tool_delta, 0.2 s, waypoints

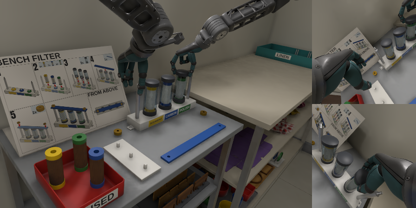R 140 311 966, 1 100 0, -90 1 44, 50, tips 14 14 124, 24 79 125, 6 78 125, -10 41 58. L -43 269 662, 1 100 1, 57 0 -82, 54, tips 15 -12 124, 24 -81 125, 6 -81 125, -10 -40 66. Base. Camera 487, 4 44 90, 100 -9 0

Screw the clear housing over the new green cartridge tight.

R500502501499500560486t503510499i499495499m500496499r500500499 L500500500500500500501t500500500i500500500m500500500r500500500 B500500500
